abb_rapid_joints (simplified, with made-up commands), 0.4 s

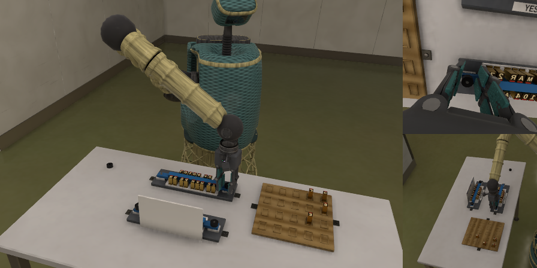R joints 135 23 45 118 122 55 97, 616 -38 933, 1 1 -100, -48 -88 -1, 31. Torso joints 543. Base. Camera 1622 -180 1703, -87 4 -49, 3 100 2
MoveAbsJ [135.3,23.3,45.3,117.9,122.0,55.2,96.5], v10, fine, tool0;
g_MoveTo 31.2;
Set_torso [542.9];
Set_base [0.0,0.0,0.0];

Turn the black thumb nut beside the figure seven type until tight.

MoveAbsJ [133.9,24.2,47.1,117.6,120.7,56.7,88.1], v20, fine, tool0;
Set_base [0.1,0.0,0.0];
